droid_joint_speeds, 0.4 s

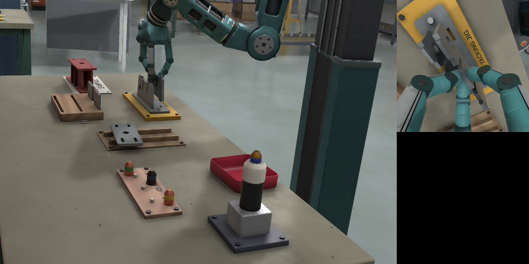R joints 8 0 121 -25 -91 -149, 392 -92 96, -5 -1 -100, -68 73 3, 1, tips 0 -6 151, 12 7 152, -6 3 151. Torso joints 778. Base. Camera 538 1389 461, -18 -93 -33, -98 16 8

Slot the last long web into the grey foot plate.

[0.00, -0.02, -0.03, 0.00, 0.05, 0.02, 0.89, 0.000, 0.000, 0.000, 0.000, 0.000, 0.000, 0.000, 0.000, 0.000, 0.000, 0.000, 0.000, 0.000]
